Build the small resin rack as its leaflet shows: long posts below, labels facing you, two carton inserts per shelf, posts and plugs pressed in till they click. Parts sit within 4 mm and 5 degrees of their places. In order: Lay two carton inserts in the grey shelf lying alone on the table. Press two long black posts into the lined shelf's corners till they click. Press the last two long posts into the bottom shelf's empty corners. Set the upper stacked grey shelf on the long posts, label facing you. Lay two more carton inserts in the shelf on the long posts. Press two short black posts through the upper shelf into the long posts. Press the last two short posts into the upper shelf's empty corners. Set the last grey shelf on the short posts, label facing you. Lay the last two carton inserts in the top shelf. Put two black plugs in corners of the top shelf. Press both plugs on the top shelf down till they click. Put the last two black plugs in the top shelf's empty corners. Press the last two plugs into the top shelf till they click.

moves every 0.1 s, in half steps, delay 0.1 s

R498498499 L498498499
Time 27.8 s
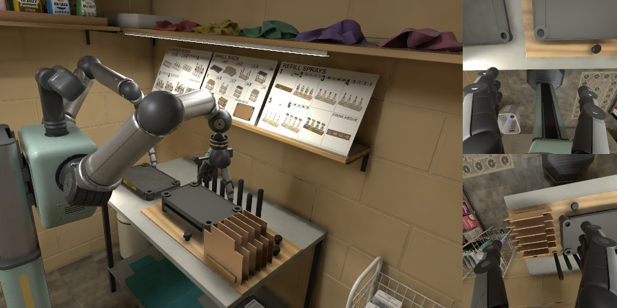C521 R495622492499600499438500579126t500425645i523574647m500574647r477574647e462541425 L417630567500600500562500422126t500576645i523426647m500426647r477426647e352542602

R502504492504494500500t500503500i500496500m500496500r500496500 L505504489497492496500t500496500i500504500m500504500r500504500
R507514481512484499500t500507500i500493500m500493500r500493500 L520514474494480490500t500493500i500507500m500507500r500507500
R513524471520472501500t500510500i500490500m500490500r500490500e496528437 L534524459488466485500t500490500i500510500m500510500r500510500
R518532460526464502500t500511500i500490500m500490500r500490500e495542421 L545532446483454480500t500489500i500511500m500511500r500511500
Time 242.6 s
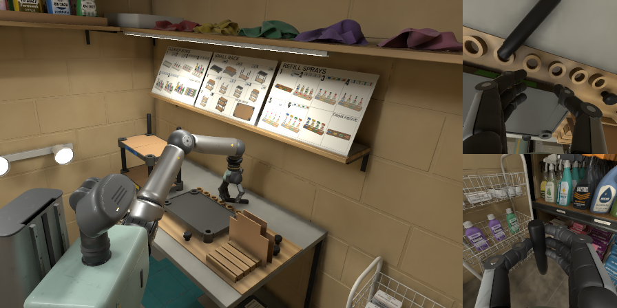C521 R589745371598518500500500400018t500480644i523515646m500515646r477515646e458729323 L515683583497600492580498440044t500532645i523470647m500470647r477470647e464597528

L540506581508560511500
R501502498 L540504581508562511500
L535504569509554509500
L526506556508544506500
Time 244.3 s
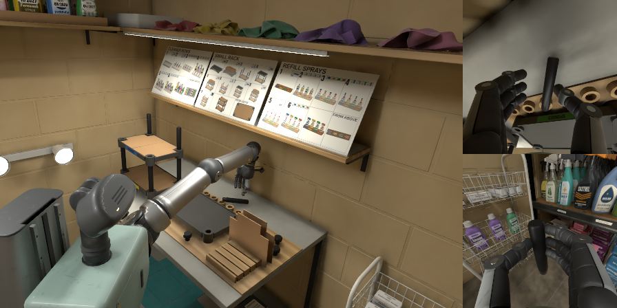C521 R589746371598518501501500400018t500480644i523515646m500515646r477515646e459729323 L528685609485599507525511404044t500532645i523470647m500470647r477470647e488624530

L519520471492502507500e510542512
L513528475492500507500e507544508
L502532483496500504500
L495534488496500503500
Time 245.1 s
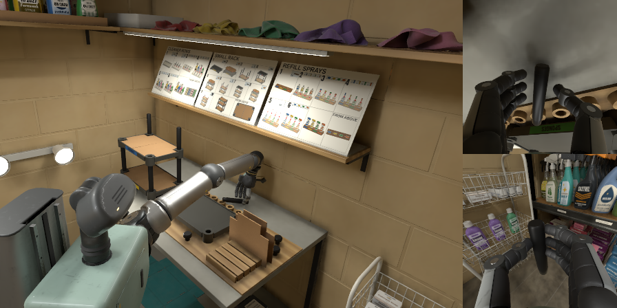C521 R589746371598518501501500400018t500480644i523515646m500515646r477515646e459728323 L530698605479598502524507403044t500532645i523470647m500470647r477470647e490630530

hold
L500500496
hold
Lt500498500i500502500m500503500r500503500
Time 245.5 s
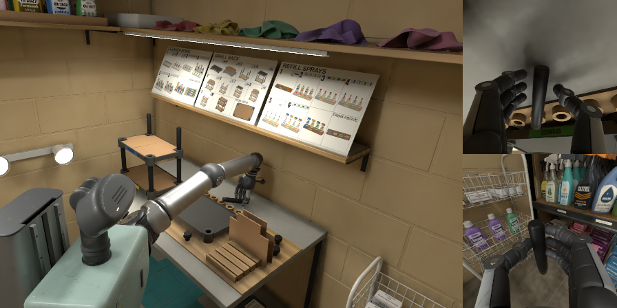C521 R589746371598518501501500400018t500480644i523515646m500515646r477515646e458728323 L529699605479598502524507403044t500532645i523470647m500470647r477470647e490629530

Lt500495500i500505500m500506500r500506500
hold
Lt500495500i500505500m500506500r500506500
Lt500494500i500505500m500506500r500506500
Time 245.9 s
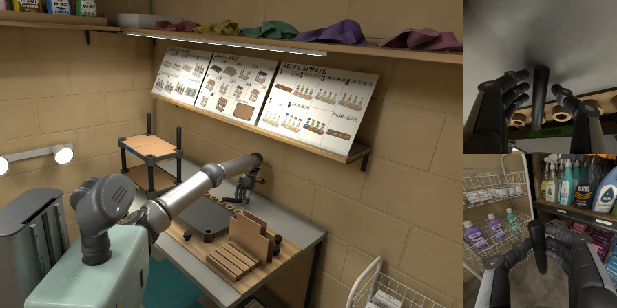C521 R589746371598518501501500400018t500480644i523515646m500515646r477515646e458728323 L529699605479598502524507403035t500528645i523474647m500475647r477475647e490630530

Lt500494500i500505500m500506500r500506500
Lt500495500i500505500m500506500r500506500
Lt500495500i500505500m500506500r500506500
Rt500527487i500483492m500485494 Lt500495500i500505500m500507500r500506500
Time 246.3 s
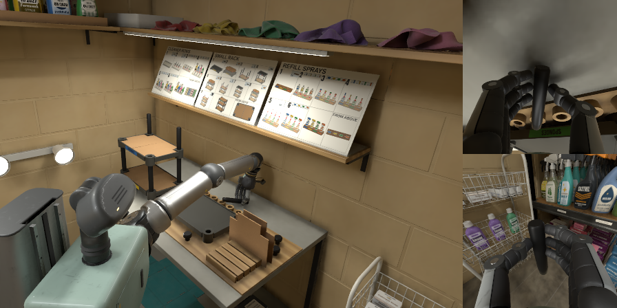C521 R589746371598518501501500400018t500480644i523515646m500515646r477515646e459728323 L530699605479598502524507403023t500523645i523480647m500482647r477481647e490630530

Lt500499500i500505500m500502499r500501499
Li500505500
Lt500492497i500502499m500506498r500505498
Lt500480492i500507497m500512496r500511497
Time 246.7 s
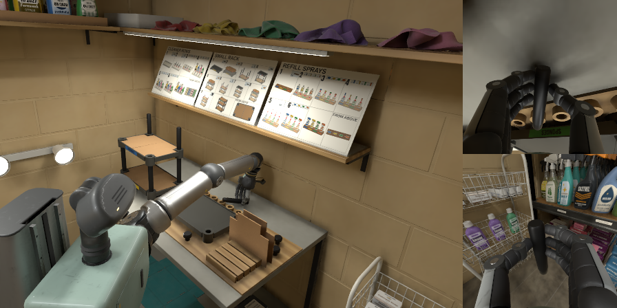C521 R589746371598518501501500400018t500480644i523514646m500515646r477515646e459728323 L530699605479598502524507403022t500523646i523484647m500483647r477483647e490630530

Lt500470486i500512495m500517494r500517495
L500496496t500468484i500515494m500518493r500517494
L500482496
R500500500 L499468493t500470485r500517493
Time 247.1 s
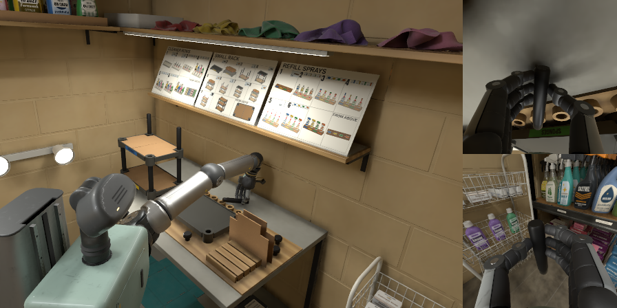C521 R589746371598518501501500400018t500480644i523514646m500515646r477515646e459728323 L530698605479598502524507403018t500520645i523484646m500484647r477484647e490630530

R503492504 L504456484501502494500
R505480507501498503500 L509452473502500487500
R510458516501494503500e520488492 L517458457503500477500
R514440525499490502500 L525468441504500466500
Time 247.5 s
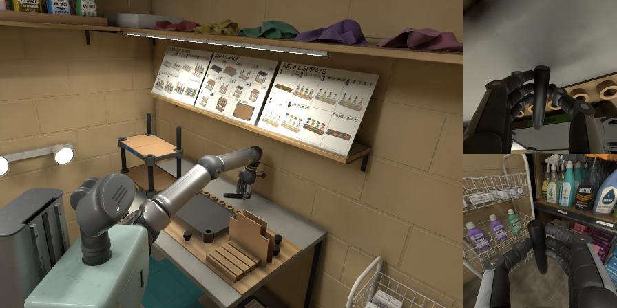C521 R590742372598519502502500400018t500480644i523514646m500515646r477515646e459728323 L531689602486599503524506403018t500520645i523484646m500484647r477484647e488620528

R514430530500488500500 L529470429505500462500
R515424532500488500500 L533470425505500460500e403422501
R518418536501486503500 L539468419505500455500e383440515
R519412539501486503500 L538468416506500454500e377462521
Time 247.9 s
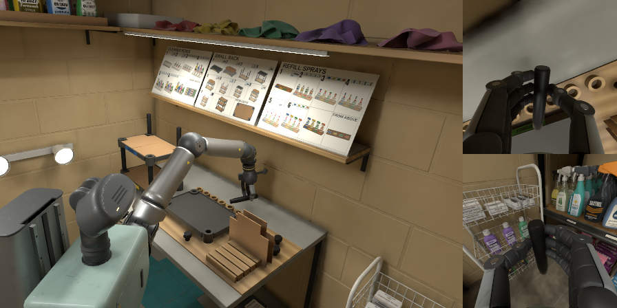C521 R593726380597519511511500401018t500480644i523514646m500515646r477515646e464725321 L538681586517598506525502403018t500520645i523484646m500484647r477484647e471597524

R519408539499486502500 L541466411505500451500e378482524
R519406539499486502500 L541462409506500449500e380504534
R512408538501486503500 L536460415507500454500e398516534
R509406536502486501500 L532456420508498457500e410528531
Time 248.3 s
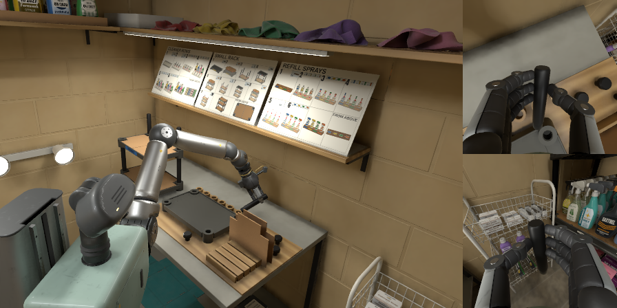C521 R597706389596521521521499402018t500480644i523514646m500515646r477515646e473720322 L547673568552585511525497403018t500520645i523484646m500484647r477484647e443591528

R505404534500488500500 L525452423510498458500e421532527
R498406530500490500500 L516448432510496462500e437522513
R494400530503488499500 L511444434512494463500e450514506
R493404528503488499500 L510444436513494466500e457526514
